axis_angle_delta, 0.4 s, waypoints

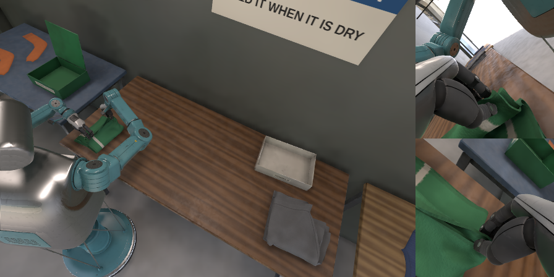R 563 -72 88, -9 -15 -98, 52 83 -18, 0, tips 17 45 121, 20 58 125, 4 55 124. L 416 7 87, -21 -42 -88, 40 79 -47, 1, tips 16 -42 122, 20 -58 126, 2 -57 125. Base. Camera -272 -606 1166, 58 -4 -81, 7 -99 10

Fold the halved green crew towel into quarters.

right position: 1.0 2.4 -1.8; rotation: -0.81 0.55 -0.17 3.6; thumb: 0.4 2.8 -1.6; index: 0.0 -2.6 -1.3; middle: 0.0 -1.1 -0.6
left position: 1.1 2.3 -1.7; rotation: -0.91 0.42 0.00 5.0; gripper: 0.0; thumb: 0.4 -3.2 -1.8; index: -0.1 2.8 -1.4; middle: 0.2 1.4 -0.7
